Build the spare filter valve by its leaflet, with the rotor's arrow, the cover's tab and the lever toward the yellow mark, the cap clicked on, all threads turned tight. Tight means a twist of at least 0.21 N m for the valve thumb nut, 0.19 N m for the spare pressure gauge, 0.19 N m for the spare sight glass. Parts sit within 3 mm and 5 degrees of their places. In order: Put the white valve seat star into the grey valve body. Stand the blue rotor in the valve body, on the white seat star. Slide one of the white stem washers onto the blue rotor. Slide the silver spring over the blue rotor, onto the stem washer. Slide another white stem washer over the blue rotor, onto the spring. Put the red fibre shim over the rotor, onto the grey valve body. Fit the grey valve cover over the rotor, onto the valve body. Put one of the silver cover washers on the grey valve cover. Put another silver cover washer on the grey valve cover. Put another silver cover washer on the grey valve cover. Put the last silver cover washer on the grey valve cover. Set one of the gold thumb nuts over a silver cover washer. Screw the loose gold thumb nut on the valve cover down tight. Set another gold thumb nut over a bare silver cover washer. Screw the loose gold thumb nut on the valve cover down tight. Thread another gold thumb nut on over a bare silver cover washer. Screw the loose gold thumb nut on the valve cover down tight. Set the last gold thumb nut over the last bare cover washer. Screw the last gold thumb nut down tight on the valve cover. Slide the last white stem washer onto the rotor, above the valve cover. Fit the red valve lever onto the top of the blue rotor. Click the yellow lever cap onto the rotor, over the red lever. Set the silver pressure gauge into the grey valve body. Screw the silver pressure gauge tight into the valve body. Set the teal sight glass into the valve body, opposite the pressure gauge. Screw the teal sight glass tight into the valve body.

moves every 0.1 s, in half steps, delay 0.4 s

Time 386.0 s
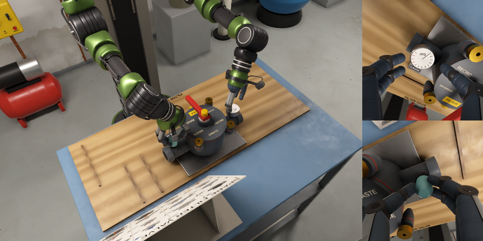C552 R485696378500600500402500480017t500483644i512515646m488519646e421628446 L540689411500600501448500415056t500537646i512464647m488464646e510629504

R497496507500546500500
R495496507500584500500i500484493m500476490
R496496509501576498500
R497496512501542498500i500489494m500474489
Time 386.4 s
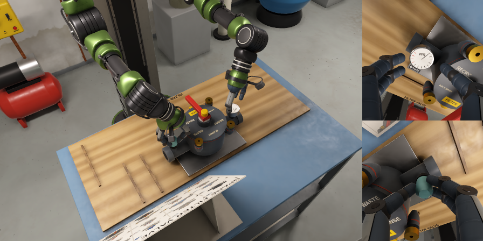C552 R485696378500600500401500488017t500483644i512514646m488519646e419629448 L540689411500600501448500415056t500537646i512464647m488464646e510629504

hold
Ri500488493m500477491
hold
Rt500518492i500491495m500482494
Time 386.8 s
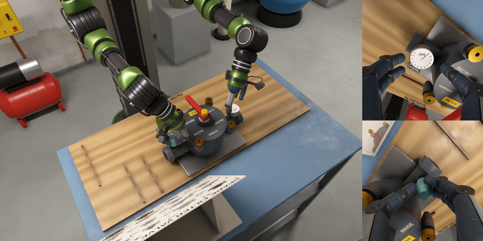C552 R485696377500600500403500525015t500483644i512510645m488520647e417630452 L540689411500600501448500415056t500537646i512464647m488464646e510630504

Rt500506498i500497499m500494499
R501494513t500499500i500501500m500501500
Rt500498500i500502500m500502500
R501492513t500497500i500504500m500503500
R501476513t500497500i500505500m500504500
R502456512t500494500i500512500
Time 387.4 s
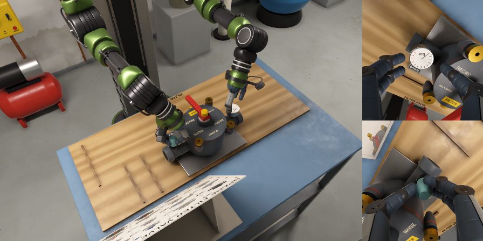C552 R485696377500600500404500528015t500483644i512510645m488521647e417631453 L540689411500600501448500415056t500537646i512464647m488464646e509630504

R502446505t500493501i500512500m500501500
R499452502t500496501
R498470499t500499501i500504501
Ri500500501m500500499
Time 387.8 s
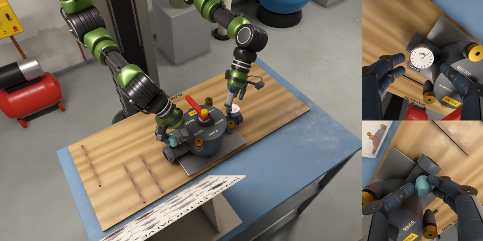C552 R485695378500600501404500529024t500478645i512516646m488524647e417631453 L540689411500600501448500415056t500537646i512464647m488464646e510629504

hold
hold
hold
R469486503499494502500t500496500i500504500m500504501 L515484527500498500500t500504500i500496500m500496501
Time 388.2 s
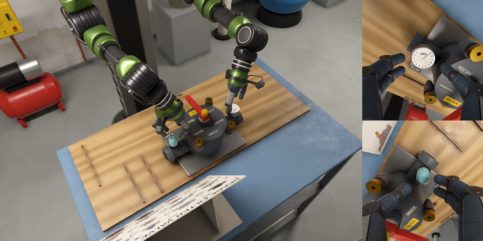C552 R485687379500600500404500529036t500473645i512527646m488525647e417631454 L540689412500600500448500415056t500537646i512464647m488464646e510629504

R439476501497488501500t500490500i500509500m500510501 L530472553500494500500t500510500i500490500m500490501
R412466499498484499500m500509500 L543460575500492500500m500490500
R400464501500482500500 L548456586500490500500
R397462500500482500500 L550454589501490498500
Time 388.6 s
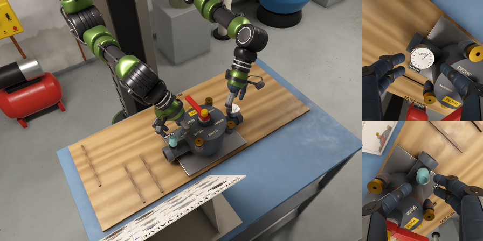C552 R485686379500600501404500529035t500474646i512526647m488525646e417631454 L540689411500600500448500415056t500537646i512464647m488464646e510629504

R399466500499482502500 L551458587501490498500m500499500
R412472499499482502500 L545466576501490498500
R429482500501486503500 L537476562500492500500
R455490499502490501500 L521486539
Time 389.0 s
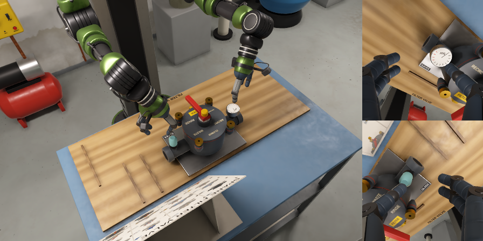C552 R472681379500600500402500520052t500465646i512534647m488534647e411633457 L547683423499600500452500412074t500546646i512455647m488455647e509632511

hold
L502498505
hold
R499498502
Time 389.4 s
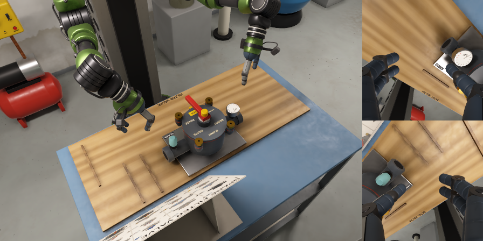C552 R456676378500600499400500510054t500464646i512534647m488535647e406633460 L555676437500600499457500410076t500547646i512455647m488454647e507633518

hold
hold
hold
hold
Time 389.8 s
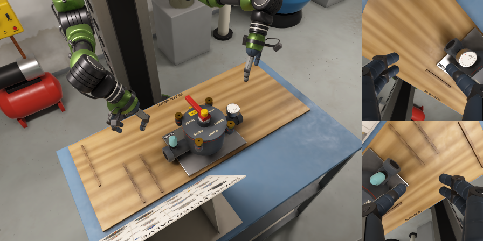C552 R453676378500600500400500508054t500464646i512534647m488535647e406633460 L557676439500600500458500409076t500547646i512455647m488454647e507633519

hold
hold
hold
hold
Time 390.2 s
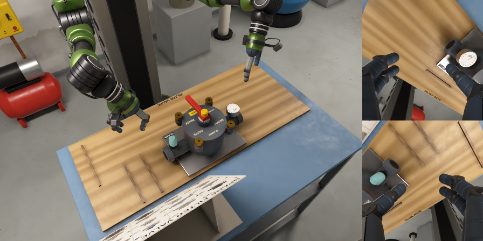C552 R453675378500600500400500508054t500464646i512534647m488535647e406633460 L557675439500600500458500409076t500547646i512455647m488454647e507633519

hold
hold
hold
hold
